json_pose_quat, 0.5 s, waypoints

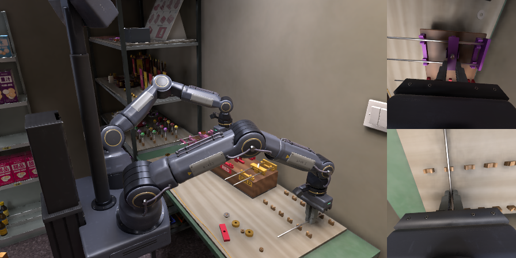R 624 -393 832, 0 0 -100, 0 100 0, 8. L 592 108 927, 0 0 -100, 100 7 0, 20. Base. Camera -138 -882 1522, 45 81 -37, 87 -50 -2
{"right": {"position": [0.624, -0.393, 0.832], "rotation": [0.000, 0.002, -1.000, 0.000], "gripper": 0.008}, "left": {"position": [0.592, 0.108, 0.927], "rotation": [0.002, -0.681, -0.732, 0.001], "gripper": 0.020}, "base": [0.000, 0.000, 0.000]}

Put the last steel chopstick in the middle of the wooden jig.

{"right": {"position": [0.624, -0.394, 0.831], "rotation": [-0.001, 0.001, -1.000, 0.001], "gripper": 0.000}, "left": {"position": [0.592, 0.108, 0.925], "rotation": [0.002, -0.681, -0.732, 0.000], "gripper": 0.000}}
